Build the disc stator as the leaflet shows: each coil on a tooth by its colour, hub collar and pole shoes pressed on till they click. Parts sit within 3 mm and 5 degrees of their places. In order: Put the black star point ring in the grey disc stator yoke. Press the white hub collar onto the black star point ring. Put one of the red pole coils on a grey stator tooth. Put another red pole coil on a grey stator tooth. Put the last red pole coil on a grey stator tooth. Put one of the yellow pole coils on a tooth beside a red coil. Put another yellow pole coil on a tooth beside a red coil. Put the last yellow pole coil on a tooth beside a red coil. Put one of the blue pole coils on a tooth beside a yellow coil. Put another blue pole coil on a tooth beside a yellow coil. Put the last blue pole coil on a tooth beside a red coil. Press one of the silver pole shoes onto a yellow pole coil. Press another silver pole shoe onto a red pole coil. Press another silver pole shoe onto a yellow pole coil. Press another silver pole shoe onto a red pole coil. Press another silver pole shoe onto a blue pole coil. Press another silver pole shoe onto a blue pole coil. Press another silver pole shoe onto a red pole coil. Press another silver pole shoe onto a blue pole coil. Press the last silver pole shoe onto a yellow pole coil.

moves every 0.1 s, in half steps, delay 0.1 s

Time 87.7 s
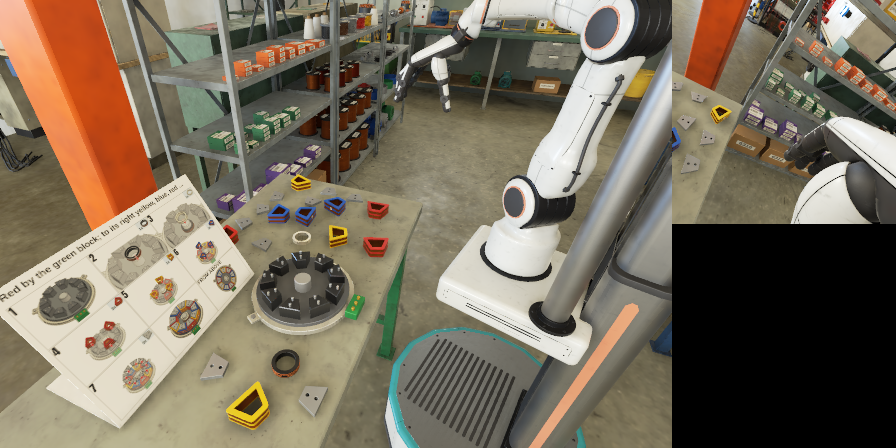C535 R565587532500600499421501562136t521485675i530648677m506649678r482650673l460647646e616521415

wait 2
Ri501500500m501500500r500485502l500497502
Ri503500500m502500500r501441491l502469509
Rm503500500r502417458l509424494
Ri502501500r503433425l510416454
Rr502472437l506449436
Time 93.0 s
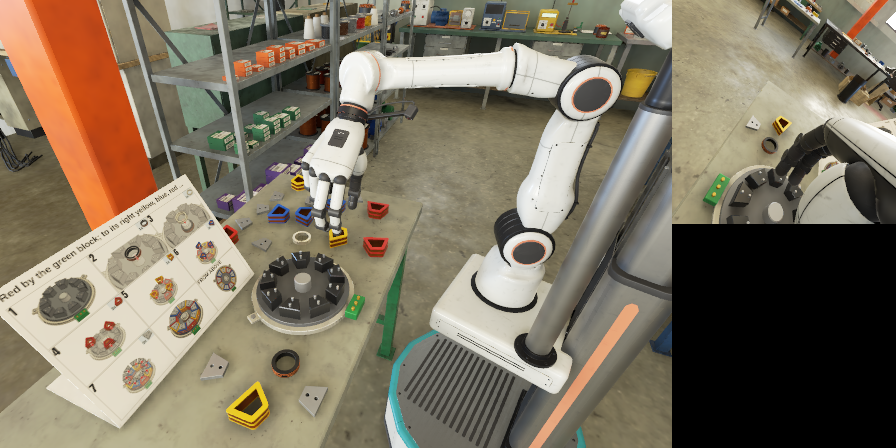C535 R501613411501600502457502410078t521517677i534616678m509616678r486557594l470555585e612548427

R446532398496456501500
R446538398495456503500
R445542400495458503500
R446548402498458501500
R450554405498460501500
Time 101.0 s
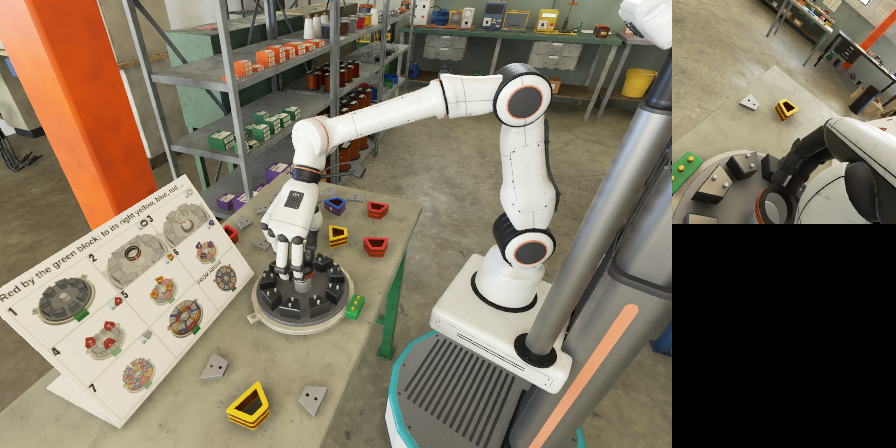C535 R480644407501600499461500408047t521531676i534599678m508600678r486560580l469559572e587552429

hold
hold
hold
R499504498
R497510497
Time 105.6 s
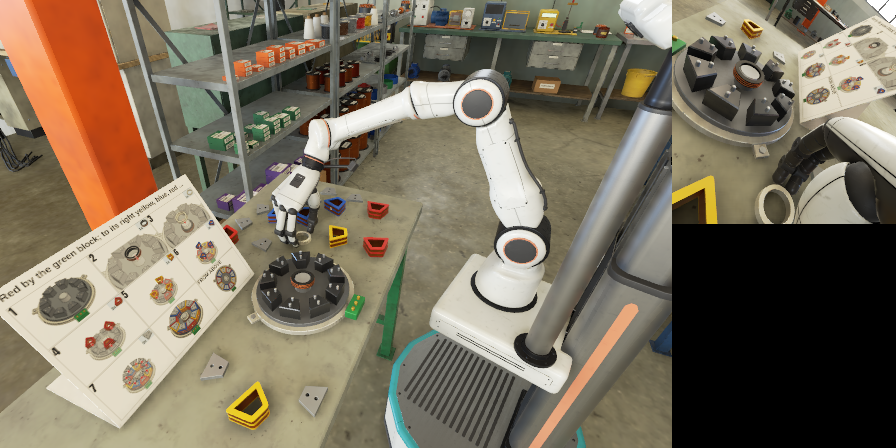C535 R474662461500600501437500422051t521528677i534602678m509600678r486557594l470555584e576558446

Rt500501500i500495500m500499500
Rt500502500i500499500m500499500
Rt500511498i499496499m500495498r500500498l500500499
Rt501521496i498492498m499490497r500500496l501500496
Rt502528493i498488497m499487495r500500496
Rr500500496l501501496
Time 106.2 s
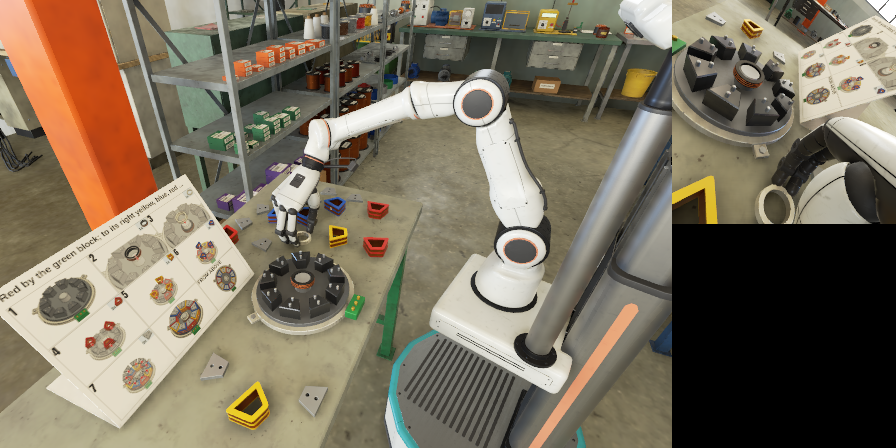C535 R474662461500600501437500422046t521531677i534598678m509598678r486557591l470555582e576558446

R502496499i499487497m500486496r500500496l501501496
R504482499t502526494r500500496
R503466497r500501496l500501497
R503438484500498500500r499501496l500501497
R506418466500494500500
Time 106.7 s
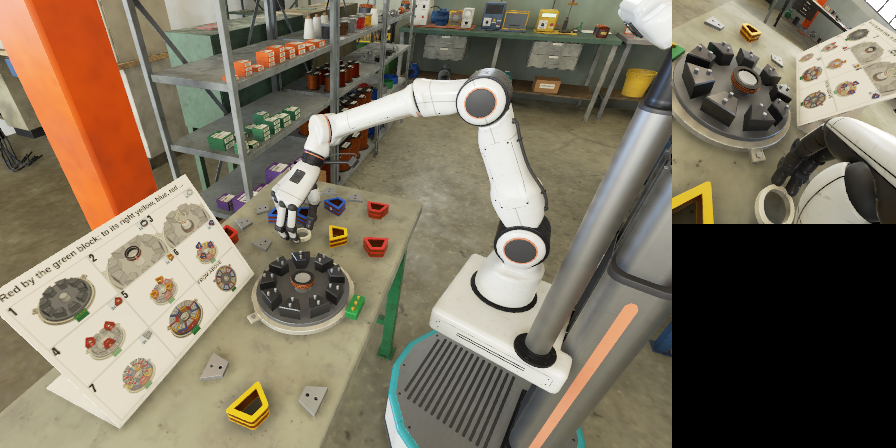C535 R474657460500600501437500422045t521531677i534598678m509598678r486558585l470557576e578557445

R508414440500490500500r499501496l500501497
R512424414500486500500
R511446395501484498500
R512466385499482498500r500502499l500501499
R514486379498482499500
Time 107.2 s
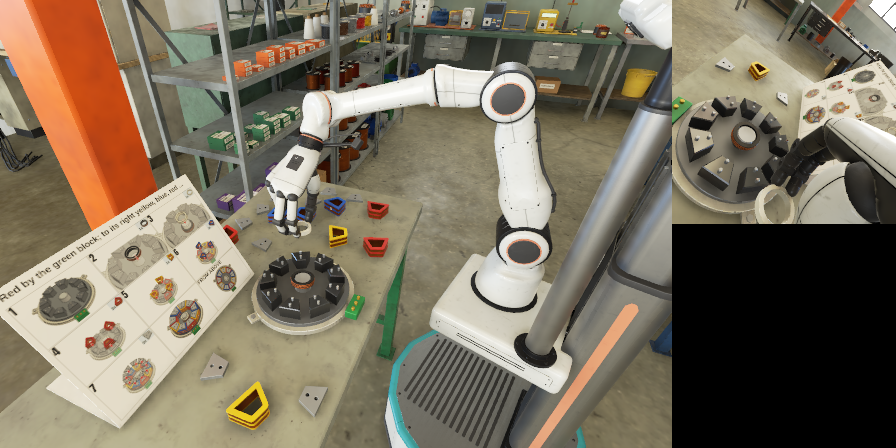C535 R476638439500600502447501415045t521531677i534598678m509598678r486559580l469558573e585553437

R515500381498482499500
R514516391498484499500t503526494r500502499
R512528407498486499500
R509528438498490501500
R506524468
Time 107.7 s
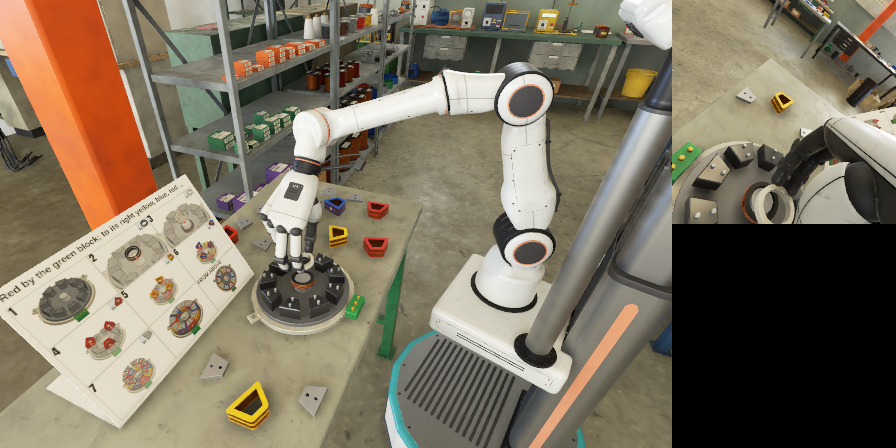C535 R480642409500600502461502408045t521531677i534598678m509598678r486561579l469559572e588552429

R502514492
hold
R502500501498500499500
hold
R502500501
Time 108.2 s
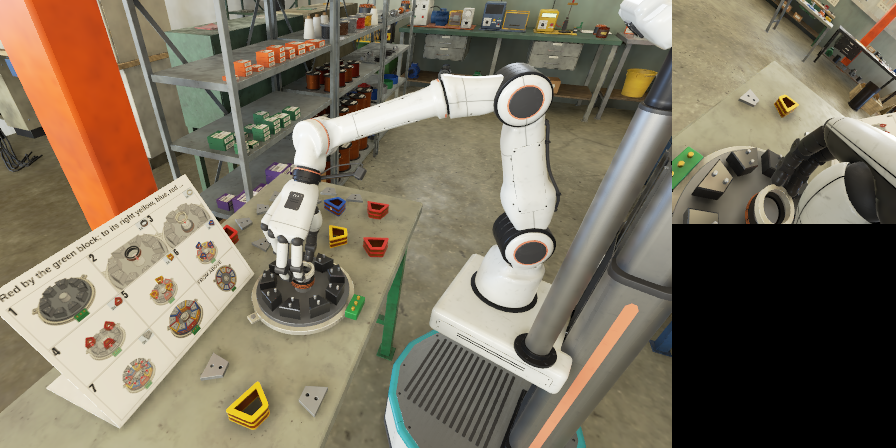C535 R480644407500600501461501408045t521531677i534598678m509598678r486561579l469559572e587552429

R500508500
R499518498
R501520498
R502514501
R502512501
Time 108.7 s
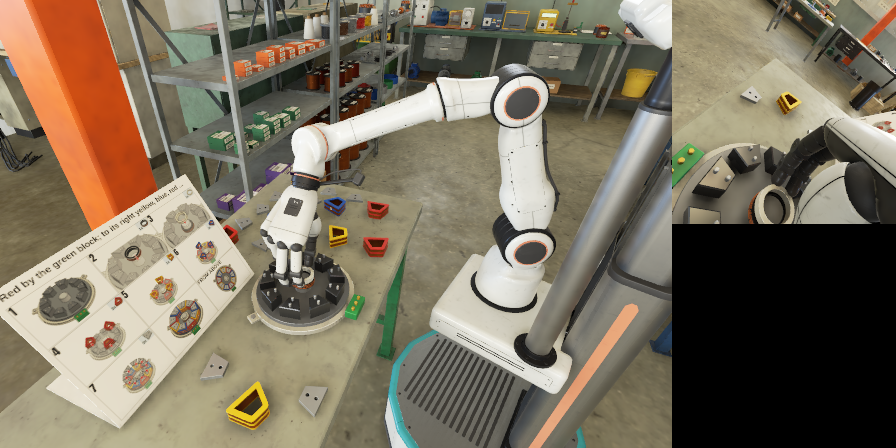C535 R479648407501600501461501408045t521531677i534598678m509598678r486561579l469559572e586552429

R502516501
R502520501502500501500
R502522501
R502522501
R504524501
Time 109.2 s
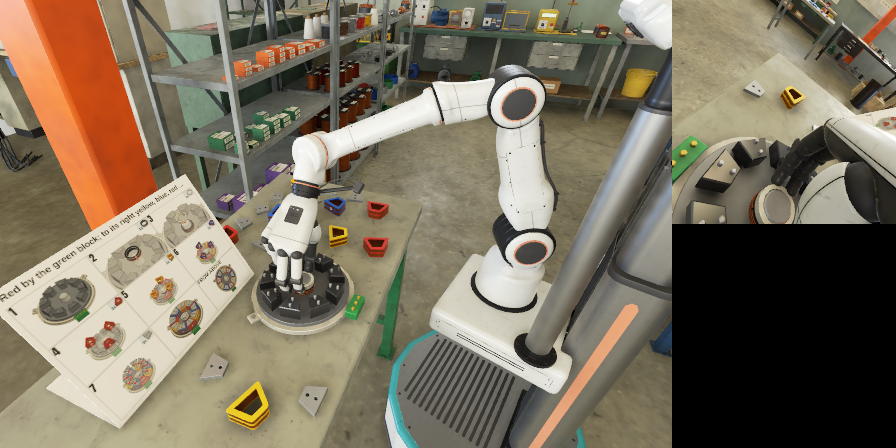C535 R479652407500600502461502408045t522531677i534598678m509597678r486561579l469559572e584553430

R504530501
R502532501
hold
R503522503
R503510503
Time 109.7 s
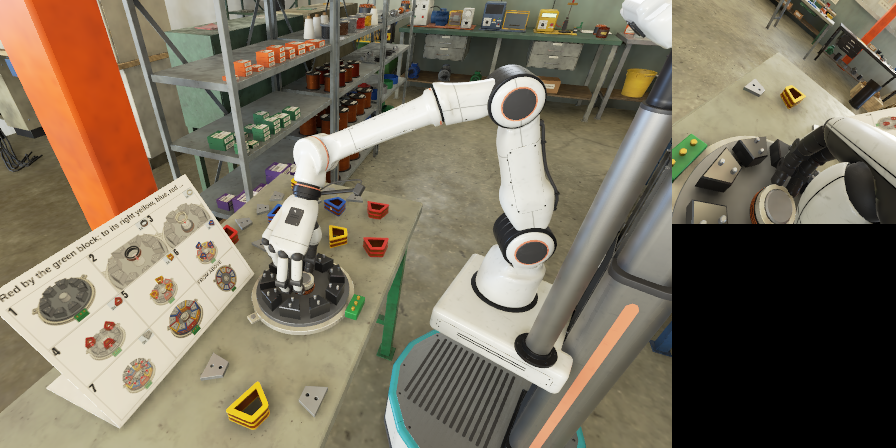C535 R479653407500600502461501408045t521530677i534596677m509596677r486561579l469559572e584553430

R504500501
R504498501
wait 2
R502498501t501514498i499494499m500494498
R502496501t500499500i500499500m500499500
R502484501i500501500m500501500
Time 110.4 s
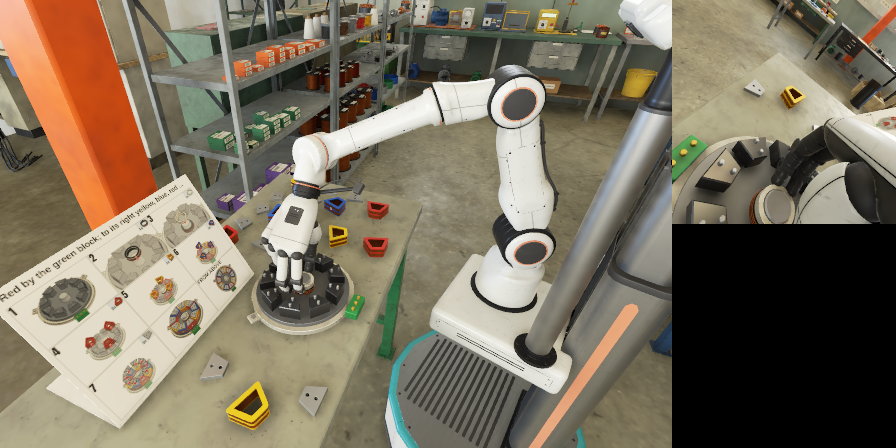C535 R479653407500600502461502408046t521530677i534598678m509597678r486561579l469559572e584553429

R504466501t500499500i500501500m500501500
R504440501498500501500t500498500i500502500m500502500
R504428501t500495500i500507500m500508500r500499502l500499502
R501438502498500499500t500493500i500511500m500511500r500500506l501497508
R501458502t500496500i499509500r500498506l500499506
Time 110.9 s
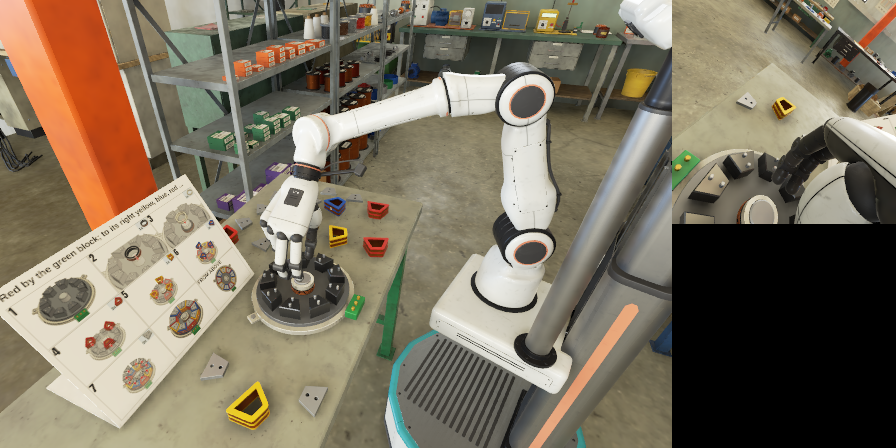C535 R479640407499600501461500408057t521526677i534603678m509604678r486561581l469558573e588552429

R502480501498500499500r500497509l501499503
Rl501498504
Rr500500503l501498504
Rr500500503l501499504
hold
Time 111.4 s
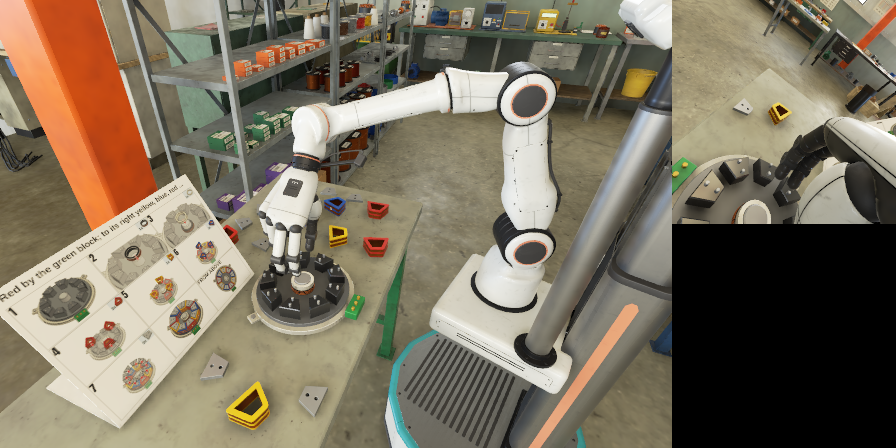C535 R479636407500600500461500408066t521523677i533610678m509610678r486558591l470555582e589551429

Rt500496501i499506502m500494497
Rt500485502i496518503m498475483
Rt500474501i493527501m499457456
Rt501473499i493524498m500465445r500499501l500500501
Rt500478496i492518495m502482451
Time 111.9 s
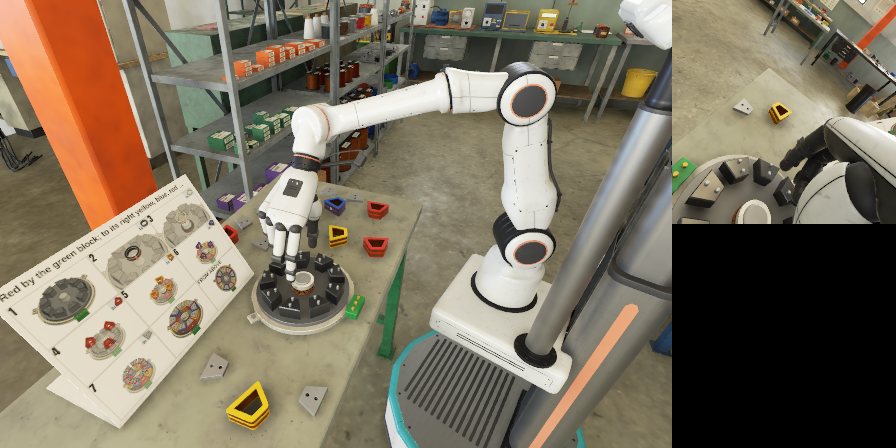C535 R479636407500600500461500408081t521501679i528636680m507571644r486558593l470555583e588551429

Rt500488497m501495480
Rm501498490
Rm500500495
hold
Rt500508501i500498500
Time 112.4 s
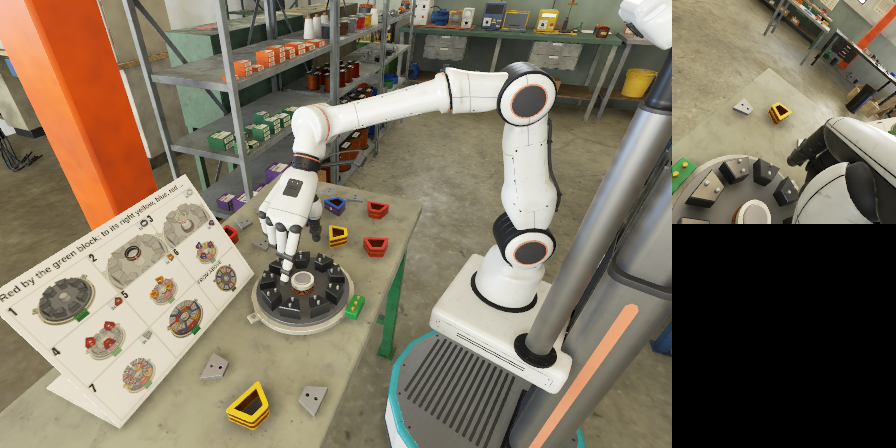C535 R479636407500600500461500408098t521484675i521644678m509562606r486557594l470555584e588551429

R507498504500498500500t500514501i500493500
R514500510t500516501i500491500
R523502520500496500500t500513500i500492499
R534504527500492500500t500513500i500491499
R547504537500490500500t500514500i500489500
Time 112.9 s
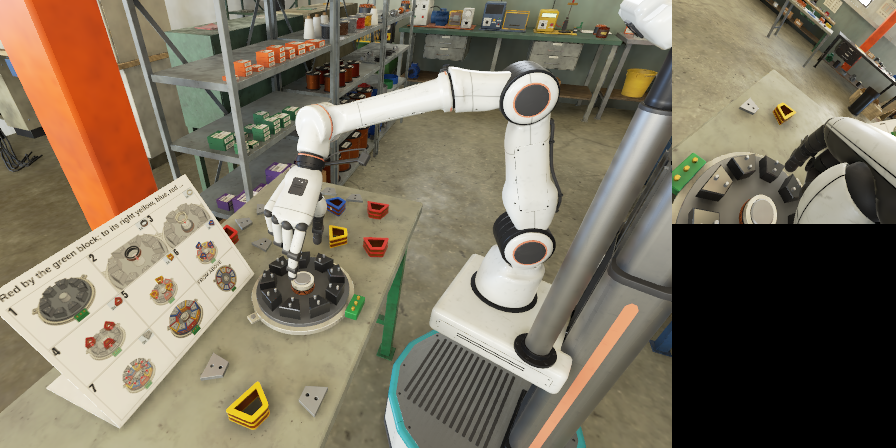C535 R484637411500600500465500406069t522506676i522630678m508562606r486557594l470555584e591551430

R556506544501490498500t500513500i500488500
R561508548501488498500t500504500i500487500
R564510551501486498500t500503500i500495500
R565510553501486498500t500503500i500496500
R564512551501488496500t500499500i500499500
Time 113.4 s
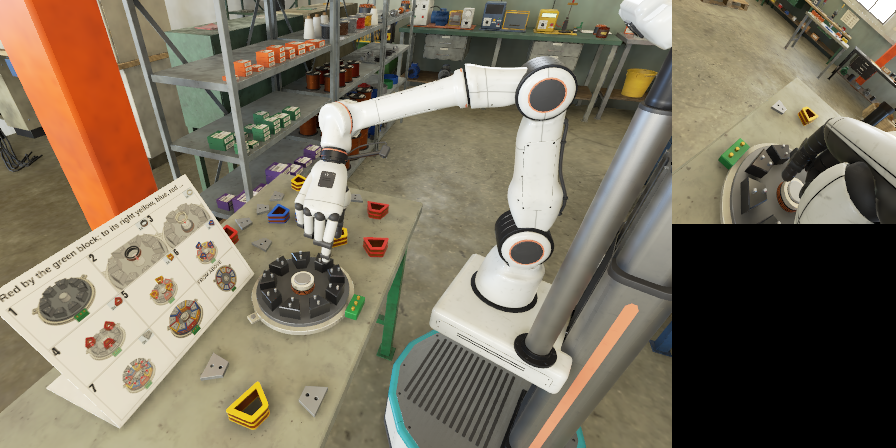C535 R498639423499600499474499403050t522517676i522615678m508562606r486557594l470555584e598549430

R566514551501488496500t500505500i500492500m500500498r500500499l500501499
R566514551501486496500t500502500i500499500m501500500r499500500l500501500
R563514553501486496500t500507500i500495500m500500499r500500499
R563518553503488497500t500499500i500503500m500500501r500500501
R560520550503488497500
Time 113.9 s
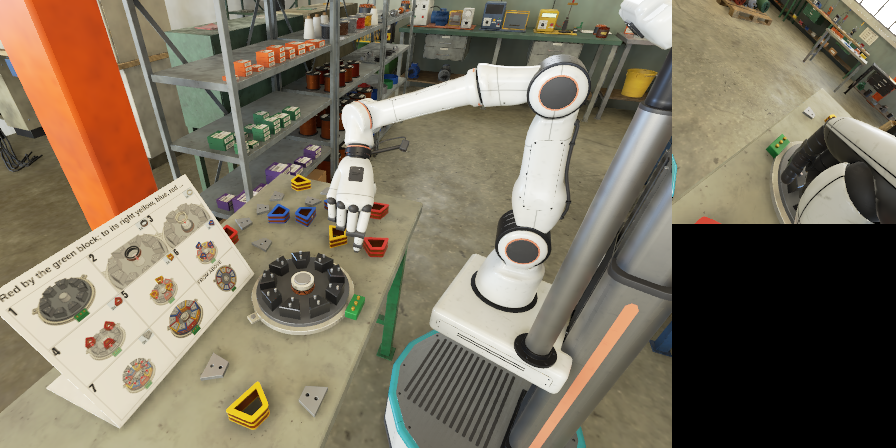C535 R516643437498600499486499401042t522522677i522610678m509562605r486557593l469556584e605548430

R556522544502488494500
R545524537502490494500
R534524527501494496500
R520520517501496496500
R510514507
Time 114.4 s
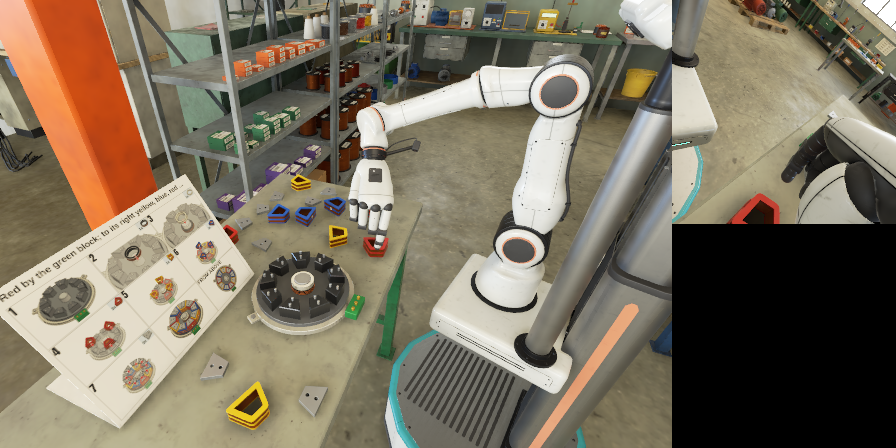C535 R528649447499600499494499400047t522520677i522613678m509562605r486557594l469556584e607548430

R505508504
hold
hold
hold
R498510501501500502500t500506500i500495500
R495522503
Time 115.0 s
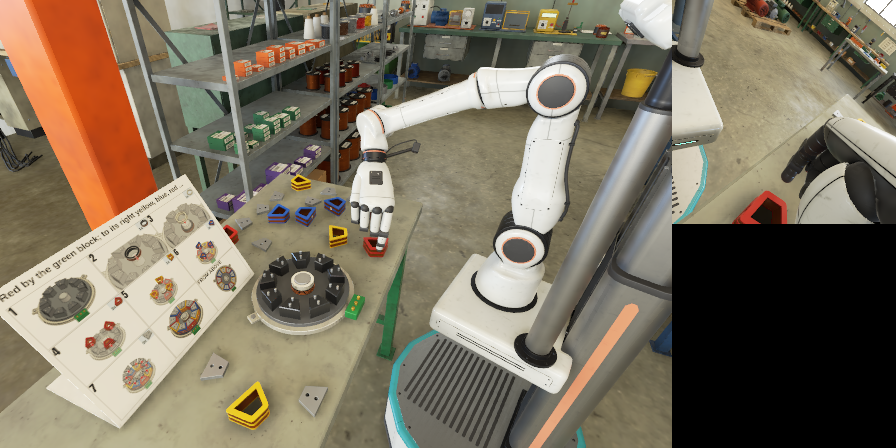C535 R529651447501600500495500400047t522520677i522613678m509562605r486557594l469556584e606548431

R497528503t500506500i500495500
R499530502t500504500i500495500
R502524501t500504500i500495500
R502512499t500504500i500495500
R502504501t500504500i500495500
